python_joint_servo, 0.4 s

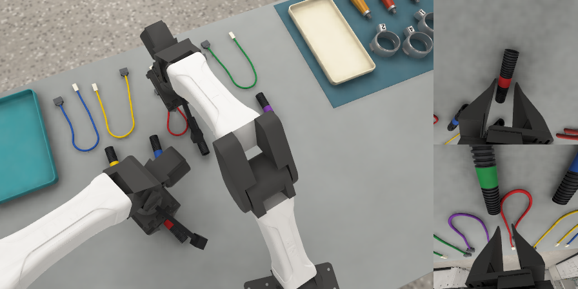R joints 18 43 68 50 89 -1, 524 -141 27, 31 13 -94, -34 94 2, 23. L joints 57 36 81 65 94 89, 258 -59 13, 3 7 -100, -54 84 5, 38. Camera 154 -147 760, 32 -8 -94, -22 -98 1
right.servo_j([0.322, 0.743, 1.179, 0.876, 1.546, -0.018])
right.gripper.move(0.023)
left.servo_j([0.989, 0.627, 1.420, 1.139, 1.638, 1.559])
left.gripper.move(0.038)

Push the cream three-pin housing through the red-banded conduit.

right.servo_j([0.322, 0.752, 1.179, 0.875, 1.546, -0.018])
left.servo_j([0.989, 0.630, 1.415, 1.144, 1.638, 1.559])
